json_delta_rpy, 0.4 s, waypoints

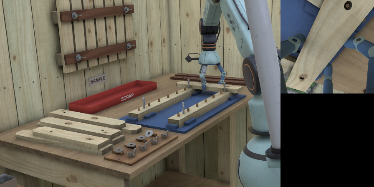R 298 -472 53, 0 2 -100, -15 -99 -2, 71, tips 0 -51 147, 34 22 146, -33 22 146. Base. Camera -271 1234 467, 46 -86 -24, -89 -46 -6

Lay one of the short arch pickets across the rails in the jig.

{"arm": {"position": {"x": 4.3, "y": 13.5, "z": 30.0}, "rotation": {"roll": 0.0, "pitch": 0.0, "yaw": 0.5}, "grip": 0.63, "thumb": {"thumb_x": 0.0, "thumb_y": -2.7, "thumb_z": 0.0}, "index": {"index_x": 11.4, "index_y": 5.1, "index_z": 1.0}, "middle": {"middle_x": -12.5, "middle_y": 5.6, "middle_z": 1.0}}, "base": {"forward": 0.0, "left": 0.3, "turn_left": 0.0}}
